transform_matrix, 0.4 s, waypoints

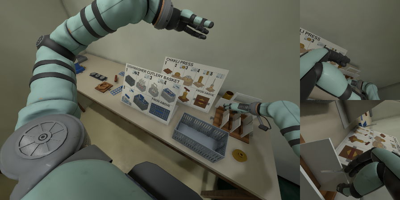R 641 -154 947, 47 6 -88, 0 100 7, 24, tips 13 21 105, 18 58 105, 4 58 105. L 458 88 1364, 7 -97 -22, -90 -16 40, 81, tips 13 10 103, 18 -89 104, 3 -89 105. Base. Head 32 44. Camera 95 44 1440, 56 38 -73, 53 -85 -3
right matrix: -0.884 0.001 0.467 0.641 0.034 0.998 0.061 -0.154 -0.466 0.070 -0.882 0.947; gripper: 0.024; thumb: 0.013 0.021 0.105; index: 0.018 0.058 0.105; middle: 0.004 0.058 0.105
left matrix: 0.423 -0.903 0.069 0.458 -0.172 -0.155 -0.973 0.088 0.890 0.400 -0.221 1.364; gripper: 0.081; thumb: 0.013 0.010 0.103; index: 0.018 -0.089 0.104; middle: 0.003 -0.089 0.105
base: 0.000 0.000 0.000
head: 0.558 0.769

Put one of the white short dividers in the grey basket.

right matrix: -0.884 0.001 0.467 0.641 0.034 0.998 0.061 -0.154 -0.466 0.070 -0.882 0.937; gripper: 0.007; thumb: 0.013 0.030 0.105; index: 0.018 0.049 0.105; middle: 0.004 0.049 0.105
left matrix: 0.423 -0.903 0.069 0.459 -0.172 -0.155 -0.973 0.088 0.889 0.400 -0.221 1.364
